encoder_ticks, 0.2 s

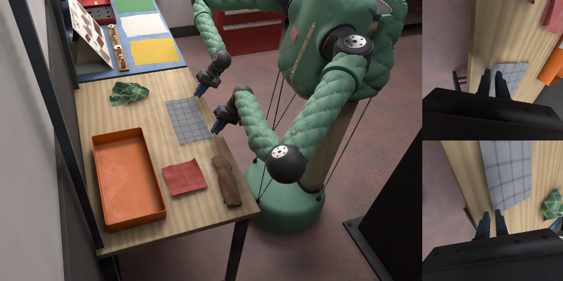R joints 60 54 -93 140 -155 86 0, 539 -164 878, 53 0 -85, 85 0 53, 13. L joints 79 42 -113 139 30 -85 16, 538 100 879, 53 0 -85, 85 0 53, 12. Torso joints 733. Base. Camera 967 1176 2011, -25 -65 -72, -95 31 5
2730,2665,992,3646,287,3024,2046,13,2945,2528,767,3625,2385,1078,2231,12,733,0,0,2048

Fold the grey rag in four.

2731,2663,999,3647,302,3030,2054,53,2943,2529,772,3628,2389,1079,2238,44,733,0,0,2048
